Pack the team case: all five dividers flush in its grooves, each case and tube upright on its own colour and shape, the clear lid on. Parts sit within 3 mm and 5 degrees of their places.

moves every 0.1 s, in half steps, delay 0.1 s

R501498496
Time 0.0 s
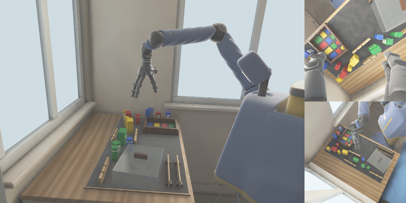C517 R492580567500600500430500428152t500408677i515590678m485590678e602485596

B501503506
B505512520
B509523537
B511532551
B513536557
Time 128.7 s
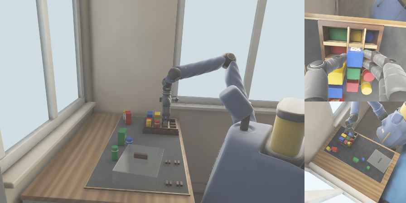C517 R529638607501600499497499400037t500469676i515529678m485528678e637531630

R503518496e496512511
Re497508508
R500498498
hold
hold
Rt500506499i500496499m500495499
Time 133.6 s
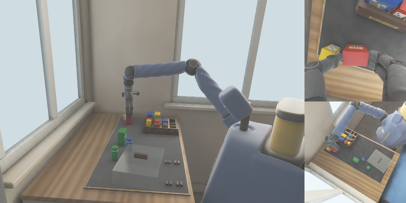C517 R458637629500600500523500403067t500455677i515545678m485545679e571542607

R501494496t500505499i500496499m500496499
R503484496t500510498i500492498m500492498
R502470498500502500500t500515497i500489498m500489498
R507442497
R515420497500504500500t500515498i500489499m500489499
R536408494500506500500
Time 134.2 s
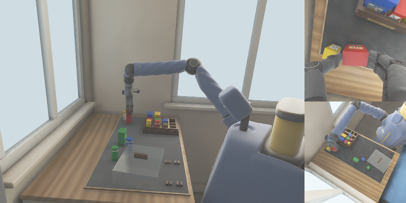C517 R459630629500600500522500402065t500456676i515543678m485543678e571539604

R554408492500508500500
R575420491500510500500
R587434489500510498500e575452499
R597450491500510498500e590446496
R604462488500510498500e599454506
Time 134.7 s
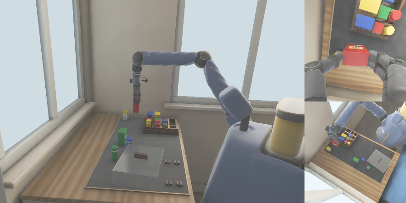C517 R475608628499600500514500401065t500456677i515544678m485544678e587526601

R608472489500512498500e602470522
R608480489498512498500e600482530
R610488489498510498500e602488533
R610494489498510498500e602494531
R606498487498510498500e598500530
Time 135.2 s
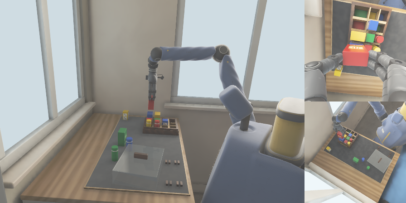C517 R505602626499600501504501400065t500456677i515544678m485544678e618517607

R598506487498508498500e590506530
R577528491500506498500e571516537
R554552493500504498500e547526545
R527568497498502498500e520538556
R509570496498502498500e503544560
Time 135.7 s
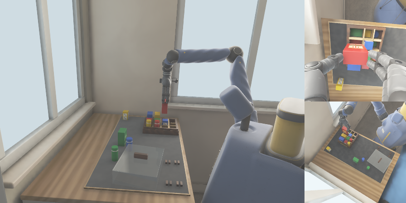C517 R528608624499600501497501400065t500456677i515544678m485544678e642520617

R501556496e496536544
R501532496e500522524
R501510496e502510513
Re503506509
R500498498
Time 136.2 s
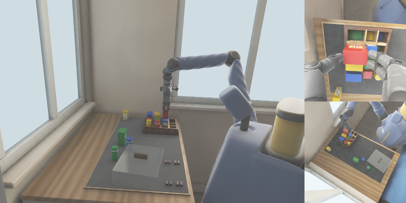C517 R529622624500600500496500400065t500456677i515544678m485544678e642527626

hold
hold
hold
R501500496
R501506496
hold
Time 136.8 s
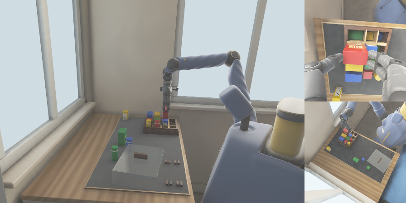C517 R529622624501600500496500400065t500456677i515544678m485544678e641527626

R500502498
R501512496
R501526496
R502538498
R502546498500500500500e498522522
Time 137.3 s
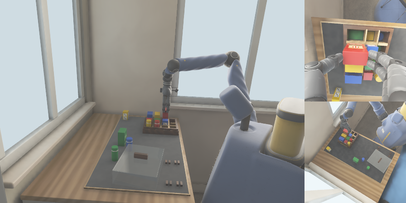C517 R529625624500600500496500400065t500456677i515543678m485543678e641528628

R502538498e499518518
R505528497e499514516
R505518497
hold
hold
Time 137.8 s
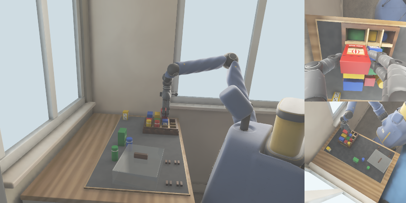C517 R529632624500600500496500400064t500456677i515543678m485543678e641531631

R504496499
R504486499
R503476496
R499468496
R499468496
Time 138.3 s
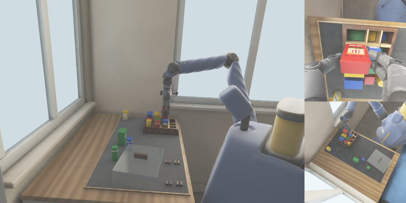C517 R530629624500600500496500400065t500456677i515544678m485544678e641530630

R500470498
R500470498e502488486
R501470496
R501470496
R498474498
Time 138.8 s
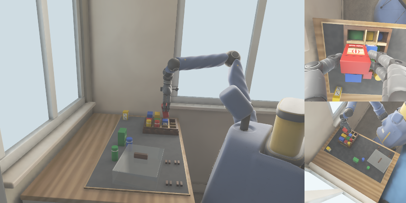C517 R530621624500600500496500400065t500456677i515544678m485544678e642527626

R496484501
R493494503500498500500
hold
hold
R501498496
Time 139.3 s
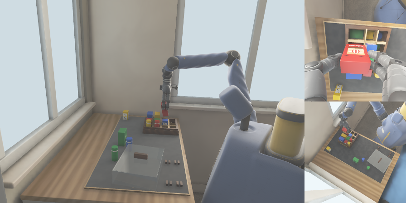C517 R528619625500600500497500400065t500456677i515544678m485544678e641526625

hold
hold
hold
R500490488
R500486476
R500486455502500502500
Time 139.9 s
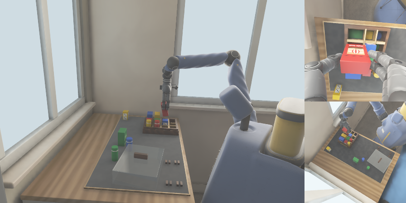C517 R528618623500600500497500400065t500456677i515544678m485544678e641526625

R502490435501500504500e513498498
R500492421499500506500e516502503
R500496413499498508500e515506509
R501502413498500510500e512508510
R502504411498500510500
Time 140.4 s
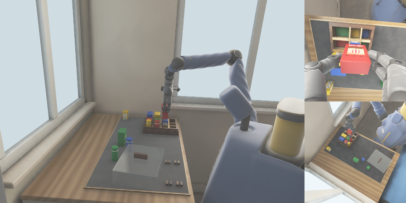C517 R528617604495600501497501400065t500456677i515544678m485544678e643525623

R502508411498500510500
R500512413498500510500
R499518414498500510500e496508509
R501524417498500510500e493506507
R500534421498498510500e484510511
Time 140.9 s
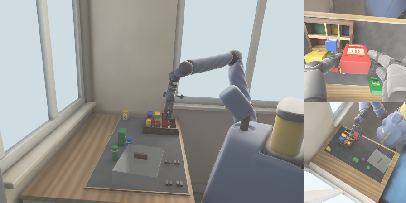C517 R528622580486599501496501400065t500456677i515544678m485544678e644526625

R501544429499498508500e477514514
R500554445499500506500e472518517
R499556461497500506500e476522520
R500546480497500504500
R501528492
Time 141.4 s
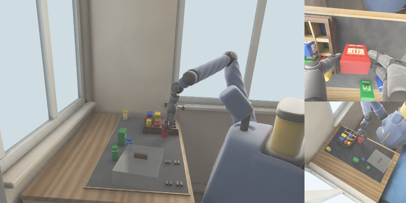C517 R528636566480598501497500400065t500457677i515544678m485544678e637528626

R501510496
hold
R501498496
hold
hold
R500496498
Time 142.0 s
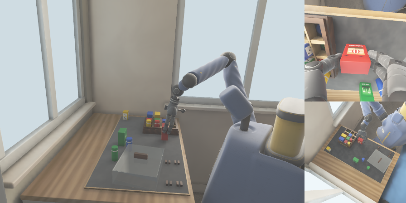C517 R528639565480598500497500400065t500456677i515544678m485544678e635529628

R502500498500500502500
R503506496
R503510496
R500512498
R500510498
R500508498
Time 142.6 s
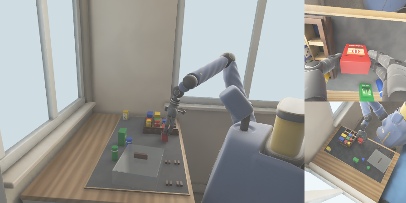C517 R529641565479598500497499400065t500456677i515544678m485544678e634531629

R501504496
hold
R500498498
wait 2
Rt500507498i500494499m500494499
Rt500499500i500499500m500499500
Rt500498500i500502500m500502500
Rt500498500i500503500m500503500
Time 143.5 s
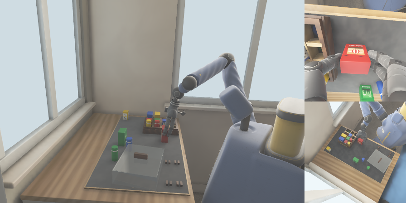C517 R529643565479598500497499400067t500455677i515544678m485544678e633531630

R496490497501500494500t500497500i500504500m500504500
R494482497501500486500t500493500i500507500m500507500
R491474496500500480500i500505500m500505500e467476468
R490472498500502476500e462472461
R492476499502502480500
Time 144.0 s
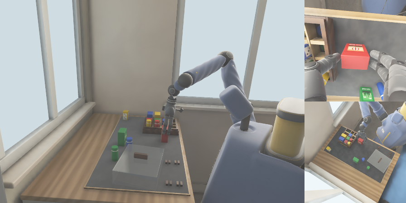C517 R527639565490600500497500400080t500448677i515551678m485551678e629528626

R494482497501500484500
R498488498
hold
hold
hold
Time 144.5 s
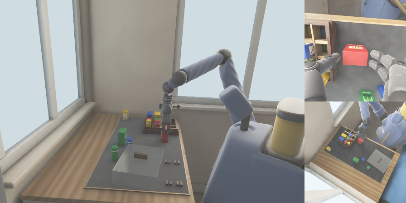C517 R527636565500600500496500400081t500447677i515551678m485551678e624524620

R498502498
R498508498t500504500i500496500m500496500
Rt500505500i500495500m500495500
R500500498t500505500
Rt500505500i500495500m500495500
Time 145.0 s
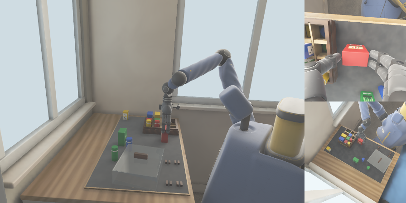C517 R526637565500600500496500400074t500451677i515548678m485548678e623525620

Rt500505500i500495500m500495500
Rt500505500i500495500m500495500
Rt500501500i500499500m500499500
R500496498t500505499i500496499m500496499
R500486498t500511498i500492499m500492499
R500470500t500515497i500489498m500489498
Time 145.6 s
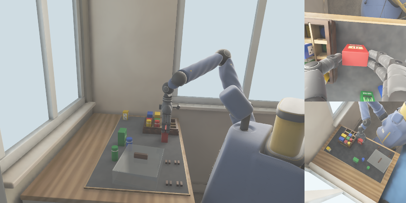C517 R526637565500600500496500400067t500454677i515544678m485544678e623525620

R501444508e525482484
R502424521t500515497i500488498m500488498e538476478
R504420545e546480482
R505428572e545486488
R504444590e541492495
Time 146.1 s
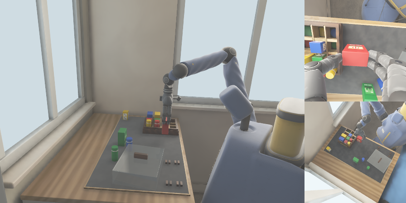C517 R527622571499600500496500400065t500456676i515543678m485543678e631520616

R504458600e535496498
R506470605e526498501
R507478607e520500504
R507486609502500498500e513502506
R505492607e507506507
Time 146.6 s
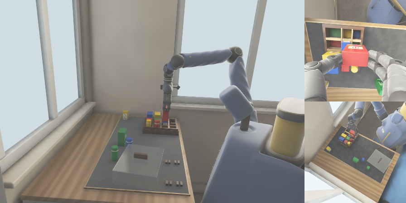C517 R528611599500600499496499400065t500456676i515543678m485543678e641519616

R503498594e503506509
R505508576e500510512
R504530547e498516522
R500550520e497524530
R499546506e495522528
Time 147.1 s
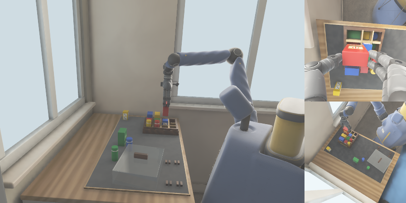C517 R530614623500600499496499400065t500456676i515543678m485543678e643522620

R500530500e498516520
R501512496e500508512
R501502496e501504506
hold
hold
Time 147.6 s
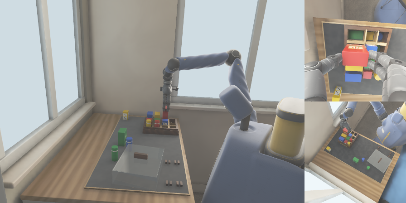C517 R529622624500600500496500400065t500456676i515543678m485543678e642525624

R501500496
R499506496
R499512496
R500516498
R500522498
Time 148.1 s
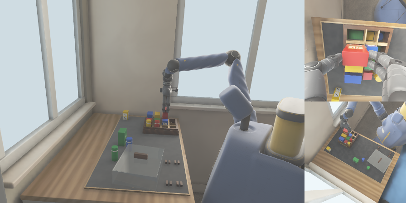C517 R529624623500600500496500400065t500456676i515543678m485543678e642526625

R500528498
R500532498
R501532496
R501524496e498512514
R501516496e499508508
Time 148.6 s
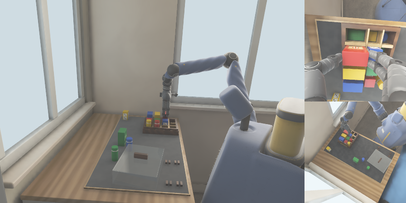C517 R529633624500600500496500400065t500456676i515543678m485543678e640530629

Re501506506
R500500498
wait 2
Rt500511499i500491499m500491499
Rt500504500i500497500m500497500
R500498498500502500500t500499500i500501500m500501500
Rt500498500i500502500m500502500
